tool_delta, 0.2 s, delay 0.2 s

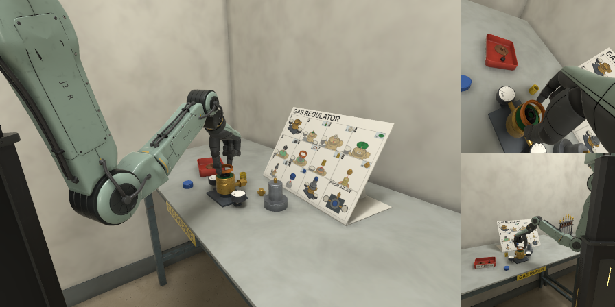R -39 316 848, 1 100 2, 46 -2 89, 34, tips 20 19 149, 20 92 150, 8 53 77, -13 51 69. Base. Camera 1235, -2 31 95, 100 6 0

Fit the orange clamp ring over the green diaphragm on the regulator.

R500500510500500500485t501507499i500494500m500500500r500500500 B500500500
